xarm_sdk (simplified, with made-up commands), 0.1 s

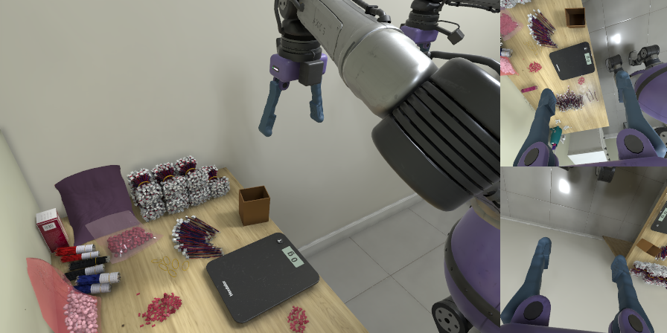R 442 46 357, -2 3 -100, 3 100 2, 100. L 365 458 369, 0 0 -100, -2 -100 0, 100. Camera -54 796 649, 70 -41 -59, -50 -87 2
right.set_servo_cartesian([442.1, 45.9, 356.6, 178.6, -0.9, 178.4])
right.set_gripper_position(850)
left.set_servo_cartesian([364.7, 457.9, 368.8, 179.9, 0.0, -1.1])
left.set_gripper_position(850)

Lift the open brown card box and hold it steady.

right.set_servo_cartesian([442.4, 57.5, 347.5, 174.5, -4.1, 173.5])
left.set_servo_cartesian([391.9, 456.1, 344.8, 179.9, 0.0, -4.1])
